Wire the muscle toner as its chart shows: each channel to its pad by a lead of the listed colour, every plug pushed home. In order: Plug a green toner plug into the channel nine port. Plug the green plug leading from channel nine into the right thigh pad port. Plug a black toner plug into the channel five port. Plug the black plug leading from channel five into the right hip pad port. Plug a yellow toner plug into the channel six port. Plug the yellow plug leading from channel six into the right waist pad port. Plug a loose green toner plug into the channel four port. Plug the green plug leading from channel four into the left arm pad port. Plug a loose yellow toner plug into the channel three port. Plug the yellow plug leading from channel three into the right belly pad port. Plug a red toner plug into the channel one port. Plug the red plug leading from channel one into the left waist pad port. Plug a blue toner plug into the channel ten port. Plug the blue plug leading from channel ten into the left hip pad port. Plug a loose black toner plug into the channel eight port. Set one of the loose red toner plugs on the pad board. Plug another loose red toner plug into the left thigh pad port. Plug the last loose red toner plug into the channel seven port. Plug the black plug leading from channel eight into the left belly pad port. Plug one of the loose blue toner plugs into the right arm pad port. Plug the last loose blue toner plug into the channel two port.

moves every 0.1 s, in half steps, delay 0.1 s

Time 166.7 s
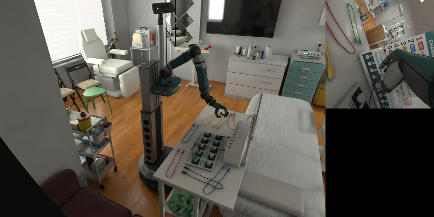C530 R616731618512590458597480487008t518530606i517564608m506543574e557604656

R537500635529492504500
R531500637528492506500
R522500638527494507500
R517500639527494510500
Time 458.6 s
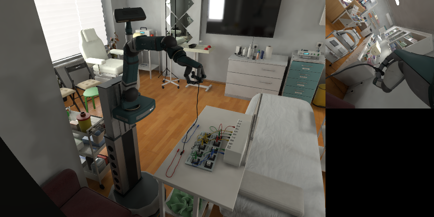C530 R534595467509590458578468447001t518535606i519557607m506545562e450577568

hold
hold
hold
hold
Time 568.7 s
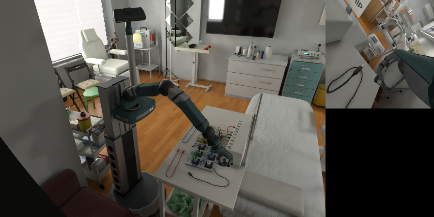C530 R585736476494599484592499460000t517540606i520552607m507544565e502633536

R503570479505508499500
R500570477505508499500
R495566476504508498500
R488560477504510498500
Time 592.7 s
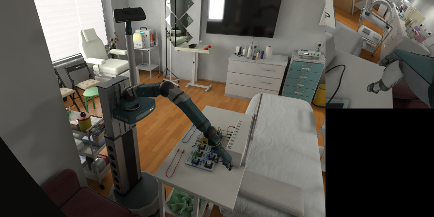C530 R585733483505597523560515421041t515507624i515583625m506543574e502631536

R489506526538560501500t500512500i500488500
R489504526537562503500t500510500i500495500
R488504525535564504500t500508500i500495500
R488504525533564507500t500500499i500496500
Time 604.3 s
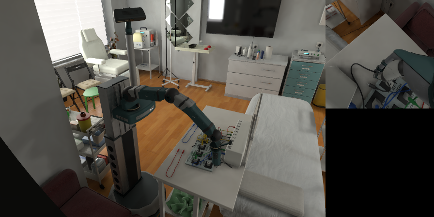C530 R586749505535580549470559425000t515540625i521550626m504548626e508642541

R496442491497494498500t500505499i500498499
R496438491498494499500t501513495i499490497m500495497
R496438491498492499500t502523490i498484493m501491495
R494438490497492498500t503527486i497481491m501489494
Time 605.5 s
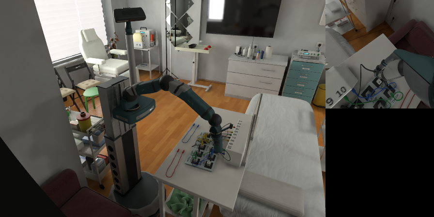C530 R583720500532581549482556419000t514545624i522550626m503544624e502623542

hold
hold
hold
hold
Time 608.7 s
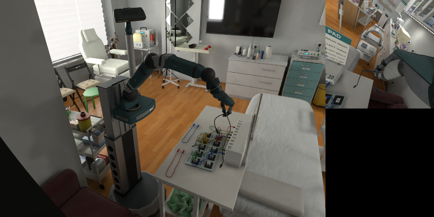C530 R579648489504600508574502433000t514545624i522550626m503544624e480593552

R466504450491496504500
R462506455493498505500
R461510459494500503500
R465510464494500503500
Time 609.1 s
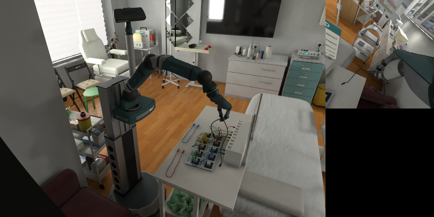C530 R571649479501600501576500435000t514545624i522550626m503544624e477593550

R469510470495500504500
R473510475
R478506478496500502500
R482504483
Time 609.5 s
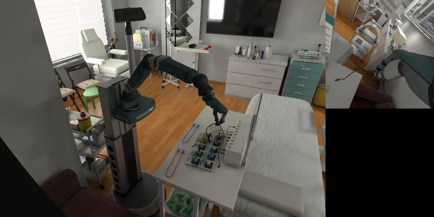C530 R565652473499600498576500435000t515545624i522550626m503544624e475592549

R489502491499500502500
hold
hold
hold
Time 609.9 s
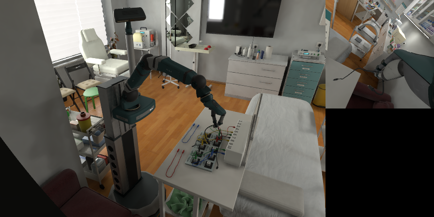C530 R563652471498600497576500435000t514545624i522550626m503544624e475592548

hold
hold
hold
hold
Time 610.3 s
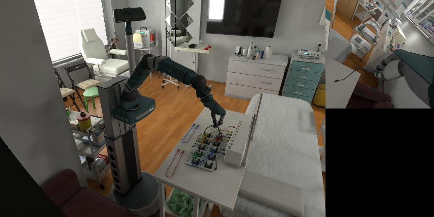C530 R563652471498600497576500435000t514545624i522550626m503544624e475592548

hold
hold
hold
hold
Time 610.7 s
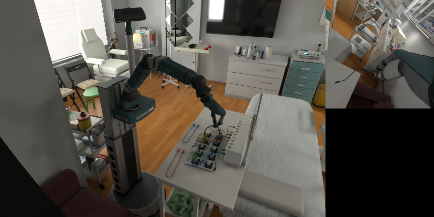C530 R563652471498600497576500435000t514545624i522550626m503544624e475592548

hold
hold
hold
hold
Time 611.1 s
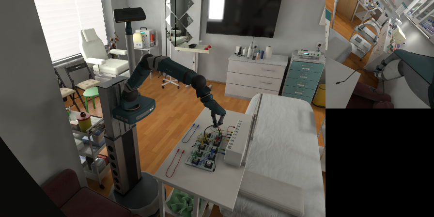C530 R563652471498600497576500435000t514545624i522550626m503544624e475592548

hold
hold
hold
hold
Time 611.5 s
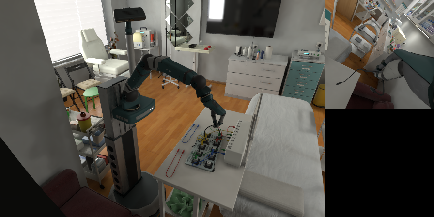C530 R563652471498600497576500435000t514545624i522550626m503544624e475592548

hold
hold
hold
hold
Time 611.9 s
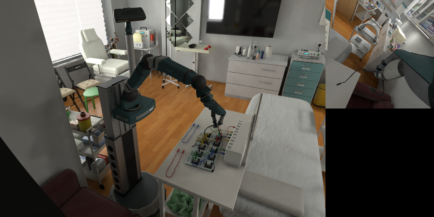C530 R563652471498600497576500435000t514545624i522550626m503544624e475592548

hold
hold
hold
hold
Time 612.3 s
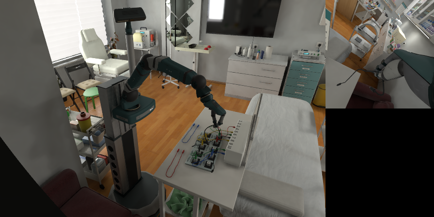C530 R563652471498600497576500435000t514545624i522550626m503544624e475592548

hold
hold
hold
hold
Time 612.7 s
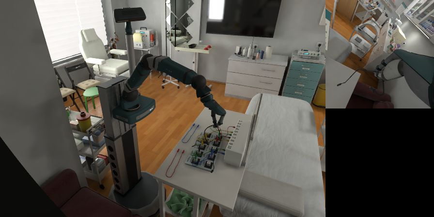C530 R563652471498600497576500435000t514545624i522550626m503544624e475592548

R491504499497492505500
R482506499495484513500
R475508499494480518500
R473508498494478518500
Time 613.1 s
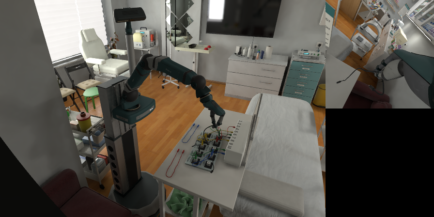C530 R561653471493600494581503441000t514545624i522550626m503544624e474592548

R472508500494478518500
R472508500495476520500
R472510500495474520500
R472510500495474520500
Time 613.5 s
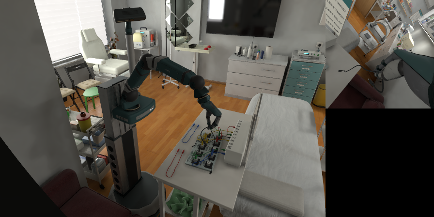C530 R554655471480597488589513456000t515545624i522550626m503544624e474592548

R472510500496474519500
R471508502496474519500
R472508500497474517500
R472510500497474517500
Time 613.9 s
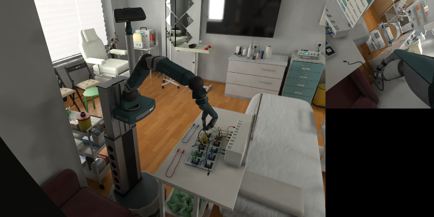C530 R548657471470593480593524473000t515545624i522550626m503544624e473591547

R474510501498476515500
R476508502499478513500
R480506502499480513500
R483506502498482511500
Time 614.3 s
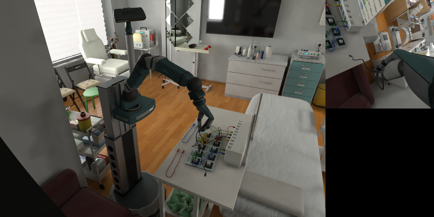C530 R542659471465589473593534489000t515545624i522550626m503544624e472591547

R486506501499486509500
R488504500500490507500
R493502500500494504500
hold
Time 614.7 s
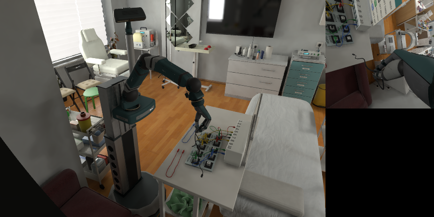C530 R540660471462587469592539498000t515545624i522550626m503544624e472591547

hold
hold
R506518501500500500500
R511536504500498500500
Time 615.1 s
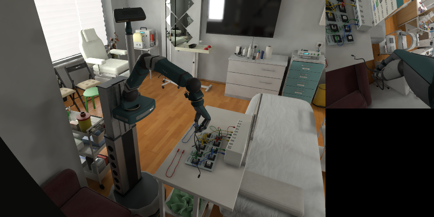C530 R540660471462587469592539499000t515545624i522550626m503544624e472591547

R513544505
R518546506
R526550508500502496500
R534554508500506493500
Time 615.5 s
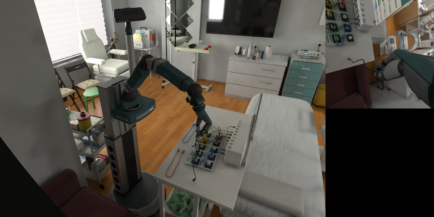C530 R543670472463587469592539499000t514545624i522550626m503544624e475594546

R541554510499508490500
R546556513500510488500
R548556514500512488500
R549558512500512488500
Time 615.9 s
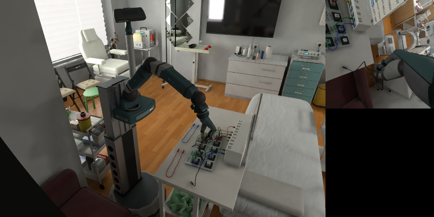C530 R551680474466589470594533494000t514545624i522550626m503544624e479597545

R547558511501514487500t504524489
R544558507504516486500
R542560503504518486500
R541564501504520486500
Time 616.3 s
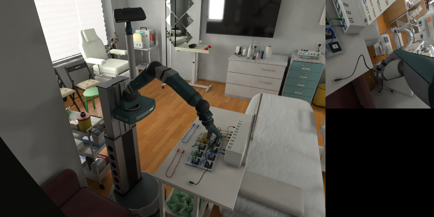C530 R562694476472593476595524483000t514545624i522550626m503544624e487605542

R540564498505520484500
R539562497505520484500
R537564496505520484500
R534566494506520485500
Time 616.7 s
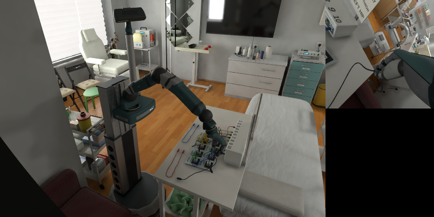C530 R570708475479596483594515469000t514546624i522550626m503544624e493614539

R530568492506520485500
R527568490505520487500
R522570490505520487500
R519572488505518487500
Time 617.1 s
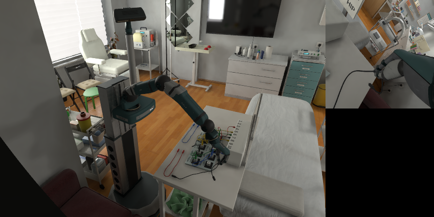C530 R577723474487599491589508456000t514546624i522550626m503544624e498625535

R519572490504518489500
R520568498506516490500
R525554517503510490500
R531544534502502492500
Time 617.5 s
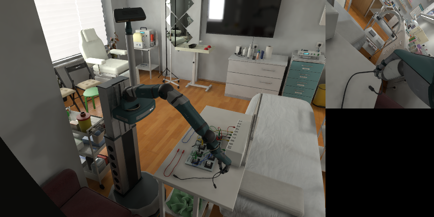C530 R582738473494600497584504445000t514546624i522550626m503544624e502636533

R531536543501498494500
R528534544500496496500
R524536542501496498500
R522538538501496498500
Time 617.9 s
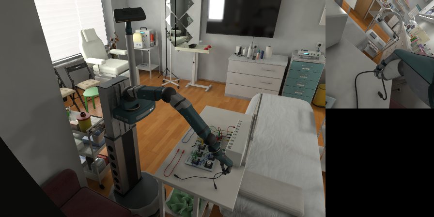C530 R588746482498600498585501447000t514546624i522550626m503544624e505641536

R518542536500494500500
R518544533500494500500
R515542530500494500500
R514540527
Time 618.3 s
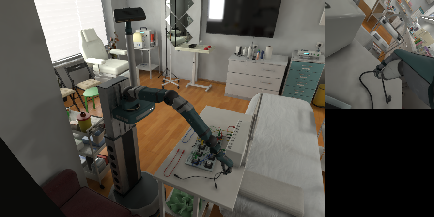C530 R592755489498600498587501450000t514546624i522550626m503544624e508648538

R511536520498496499500
R506530513m502495497
R503518506
hold
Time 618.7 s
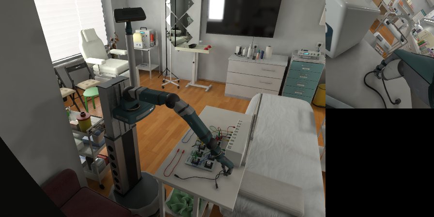C530 R594762493498600497588501452000t515546623i522551626m505543624e510653540

hold
hold
hold
Rt501519490i496483492m498496497
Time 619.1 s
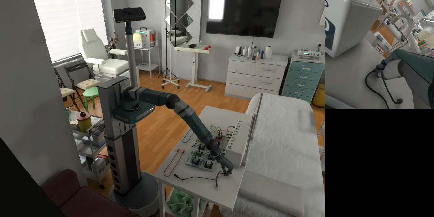C530 R594762493498600497588500452000t517546624i523552626m506544624e510653540

Rt500504497i498495498m498507501
Rt499486501i497511500m499518502
Rt500479502i497517500m499522502
Rt500476502i499516499m500518502
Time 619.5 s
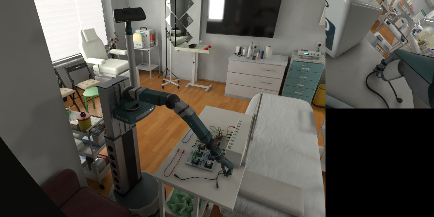C530 R594762493498600497588500452000t515542623i522556626m504554624e510653540

Rt500488501i499509500m500509501
Rt500497500
hold
R500486500i500499500
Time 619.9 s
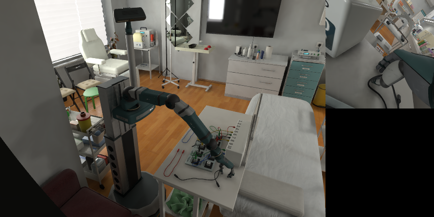C530 R594762493498600497588500452027t515526624i521568626m504567626e510653540

R500464500
R495448493497496501500
R487444483489488503500
R474458464476476505500
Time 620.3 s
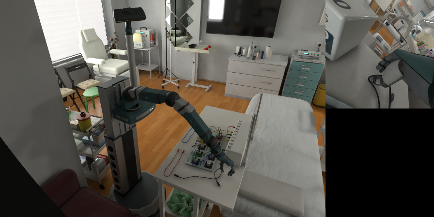C530 R593755492498600495589500454026t515526624i521567625m504567626e508645540

R458482445463464508500
R448502438456460512500
R451506441456462512500
R458506453463468511500
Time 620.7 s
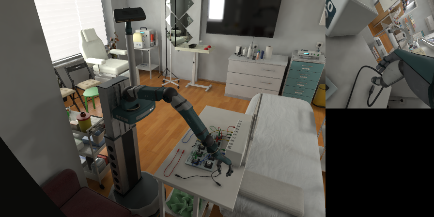C530 R585751480496595468598496479026t515526624i521567625m504567626e505640535

R469506466472476509500
R478504478483486506500
hold
R498500496497498501500
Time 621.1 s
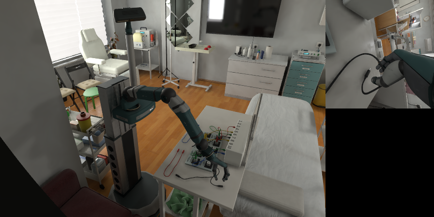C530 R579752473497587450600500494026t515526624i521567625m504567626e503640534

hold
hold
hold
Rt500499500i500502500m500500499
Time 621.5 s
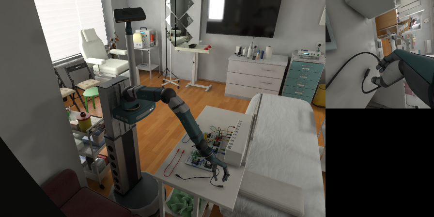C530 R579752473497586450600500494026t515526624i521567625m504567626e503640533

Rt499491502i499511502m500491493
Rt499478502i497525502m501478476
Rt500468499i495532498m502479462
Rt501471497i496525496m502489461
Rm501497478
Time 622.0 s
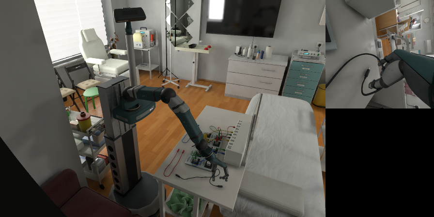C530 R579752473497586450600500494055t515500626i517597626m506544592e503640533

Rt500491498m500498491
Rt500497499m500500495
hold
hold
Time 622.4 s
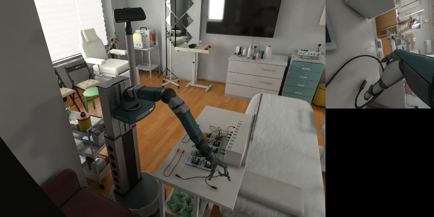C530 R579752473497586450600500494072t515487623i516605624m506543575e503640533

R514502508514512496500
R531504518527524493500
R542506524536530491500
R547508527538534490500t500501500
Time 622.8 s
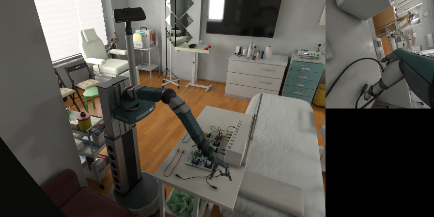C530 R583753475496592462599498483072t515487623i516605624m506544574e505643535

R546508529538536490500
R543512530537538489500
R539516532533538487500
R535520532530538485500
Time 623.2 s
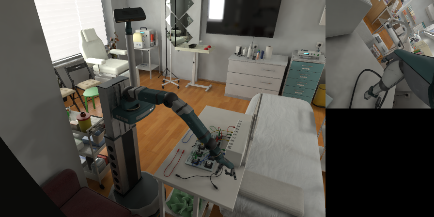C530 R592755482497599490590499456071t515488623i516605624m506544574e508652537

R529524530528538484500
R522522529524536482500
R513500521518526485500
R505472512512518491500
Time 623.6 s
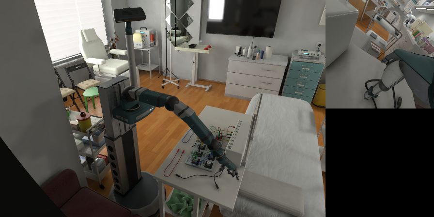C530 R598760489509599509575500434071t515488623i516605624m506544574e509655539

R498450503
R494440499501504498500
R490434497
R490436497
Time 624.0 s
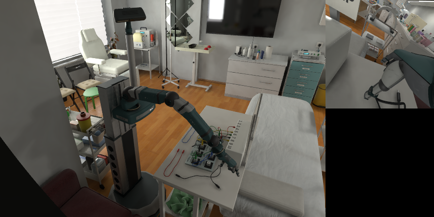C530 R598749490513598512571500429071t515488623i516605624m506544574e508644539

R492444498
R494454499
R497474498
hold
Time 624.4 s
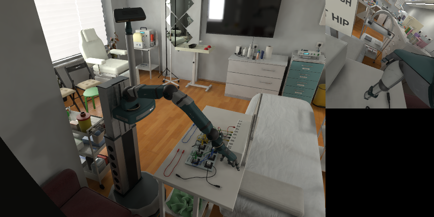C530 R597738490513598512570500429071t515488623i516605624m506544574e506636540

R500500500
hold
hold
hold
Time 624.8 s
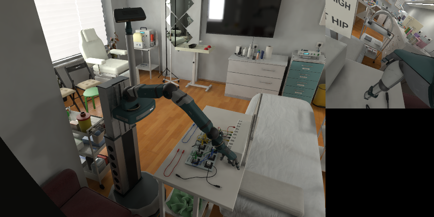C530 R596737490512598512571500429071t515488623i516605624m506544574e506636540

hold
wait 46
R485502482500506500500t500504501i500498500
R471504467503510499500t500511501i499496501
R463504460501512498500t500510501i499493501
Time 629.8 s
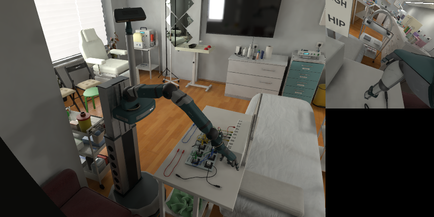C530 R593738486513598512568500427065t515493624i516603624m506544574e505635538

R461504459501510498500t500508501i500491501
R460504458501512498500t500507500
R457506459501512498500t500506498i500495500
R459508460501510498500t500505496i500495499
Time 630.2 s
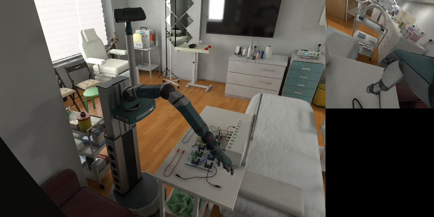C530 R585739478516598512561500421050t516503624i515593625m506544574e501634534

R461512464500510500500t500505493i500495497
R463518467500510500500t500504494i500494493
R464522470500508500500t500505492i500495492
R468526475500508500500t500505491i500496492
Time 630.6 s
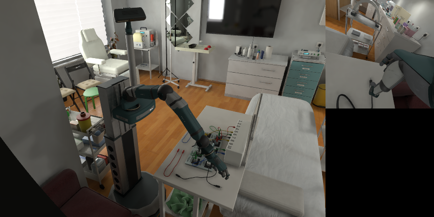C530 R577742471517598511556500417039t516510616i516585619m506544574e499634530

R472530477500506500500t500505491i500496492
R477534480500506500500t500506494i500496493
R479536484t500505497i500496494
R481536485500504500500t501505499i501496497
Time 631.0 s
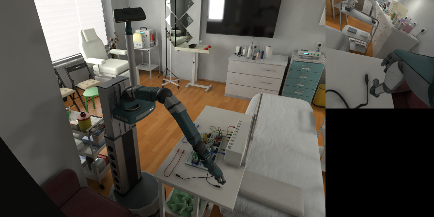C530 R572749467517598511553500415029t516517607i516579609m506544574e497639527

R483536486500504500500t501505500i501496499
R485536489i501496500
R488536493500502500500i500495500
R491534495t500502500i500495500
